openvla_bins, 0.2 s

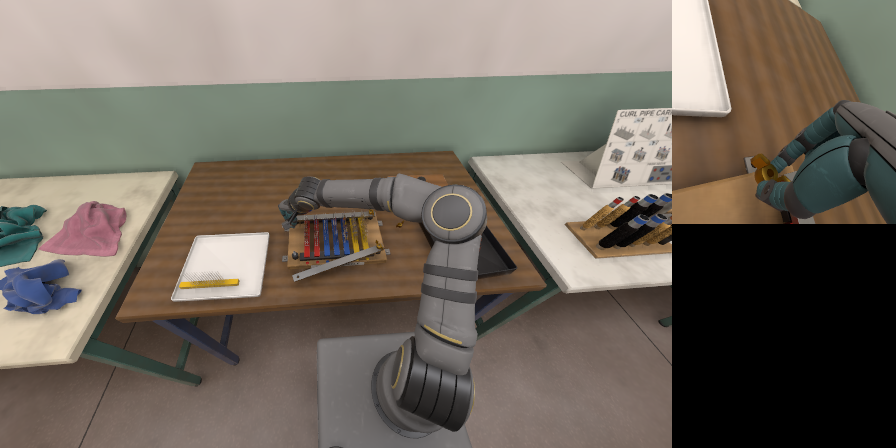R -143 -3 748, 0 64 76, -69 -55 46, 4, tips 13 27 104, 13 50 106, 6 37 56. Base. Head -4 50. Camera 636, 0 -64 -77

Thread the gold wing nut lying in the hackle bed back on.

130 118 132 128 141 144 0 128 128 128 128 128 128 128 128 128 128 128 128 128 128
